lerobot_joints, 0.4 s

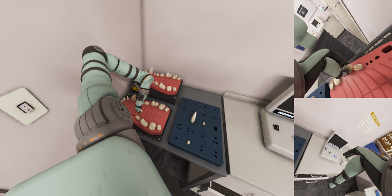R joints 142 64 -92 80 -108 112 -171, 429 -171 624, 0 0 -100, 100 0 0, 81, tips 13 -10 103, 18 89 104, 3 90 105. L joints 37 100 -72 103 -86 94 11, 220 463 90, 1 0 -100, 78 63 1, 10, tips 13 -27 105, 20 -50 106, 5 -49 106. Torso joints 442. Base. Head 58 44. Camera 35 72 608, 38 62 -69, 85 -52 0
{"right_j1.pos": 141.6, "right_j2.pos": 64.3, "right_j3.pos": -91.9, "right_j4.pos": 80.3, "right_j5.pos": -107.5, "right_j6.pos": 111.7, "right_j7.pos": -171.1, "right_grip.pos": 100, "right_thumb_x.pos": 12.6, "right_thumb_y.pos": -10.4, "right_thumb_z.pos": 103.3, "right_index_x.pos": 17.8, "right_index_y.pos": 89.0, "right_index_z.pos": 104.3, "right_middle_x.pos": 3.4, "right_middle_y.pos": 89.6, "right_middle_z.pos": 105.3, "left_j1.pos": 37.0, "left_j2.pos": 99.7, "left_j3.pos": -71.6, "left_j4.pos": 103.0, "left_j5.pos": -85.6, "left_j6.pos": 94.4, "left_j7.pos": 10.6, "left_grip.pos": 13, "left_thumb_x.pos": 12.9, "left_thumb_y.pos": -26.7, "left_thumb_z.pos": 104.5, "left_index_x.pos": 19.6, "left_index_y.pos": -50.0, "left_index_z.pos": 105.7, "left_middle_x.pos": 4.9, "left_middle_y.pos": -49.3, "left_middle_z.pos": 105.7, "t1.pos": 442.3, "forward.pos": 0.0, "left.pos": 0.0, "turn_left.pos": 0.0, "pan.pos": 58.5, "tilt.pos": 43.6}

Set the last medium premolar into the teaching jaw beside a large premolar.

{"right_j1.pos": 141.5, "right_j2.pos": 64.2, "right_j3.pos": -91.9, "right_j4.pos": 80.2, "right_j5.pos": -107.5, "right_j6.pos": 111.6, "right_j7.pos": -171.1, "right_grip.pos": 100, "right_thumb_x.pos": 12.6, "right_thumb_y.pos": -10.3, "right_thumb_z.pos": 103.3, "right_index_x.pos": 17.8, "right_index_y.pos": 89.0, "right_index_z.pos": 104.3, "right_middle_x.pos": 3.4, "right_middle_y.pos": 89.6, "right_middle_z.pos": 105.3, "left_j1.pos": 33.9, "left_j2.pos": 100.4, "left_j3.pos": -74.7, "left_j4.pos": 100.7, "left_j5.pos": -91.9, "left_j6.pos": 94.8, "left_j7.pos": -2.6, "left_grip.pos": 0, "left_thumb_x.pos": 12.9, "left_thumb_y.pos": -36.7, "left_thumb_z.pos": 101.5, "left_index_x.pos": 19.1, "left_index_y.pos": -44.5, "left_index_z.pos": 103.5, "left_middle_x.pos": 4.7, "left_middle_y.pos": -44.0, "left_middle_z.pos": 103.6, "t1.pos": 442.3, "forward.pos": 0.1, "left.pos": 0.0, "turn_left.pos": 0.0, "pan.pos": 58.4, "tilt.pos": 43.6}
